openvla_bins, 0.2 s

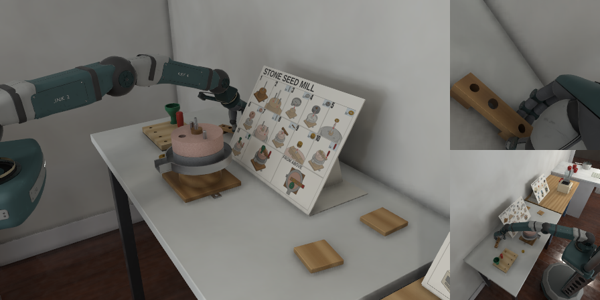R 57 -64 1466, 7 91 40, 68 -34 65, 23, tips 15 27 124, 24 65 125, 7 66 125. Base. Camera 579, -5 -91 -42

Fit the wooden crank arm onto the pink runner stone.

128 128 128 128 128 128 21 128 129 128 128 126 127 127 126 127 128 128 128
